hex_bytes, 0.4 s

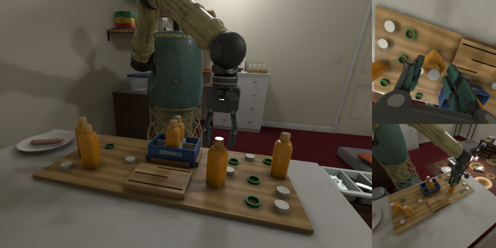R 100 208 494, 0 100 0, -97 0 23, 52. Camera 373, 1 32 95, 100 -3 0

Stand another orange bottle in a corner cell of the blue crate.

8037FE806800800800E3D
